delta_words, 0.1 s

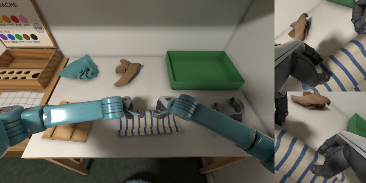R 107 559 310, -16 98 -8, -1 8 100, 26, tips 15 28 124, 21 68 125, 4 70 125. L -34 560 309, 15 98 -8, 1 -8 -100, 24, tips 16 -28 124, 21 -66 125, 4 -68 125. Base. Head 0 52. Camera 596, 0 78 62, 100 0 0

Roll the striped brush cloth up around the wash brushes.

R up 8 near 1 tipnear 3 close 16t501508498i499495499m500497499 L up 8 near 1 tipnear 3 close 16t500495499i500503500m500502500 B500500500
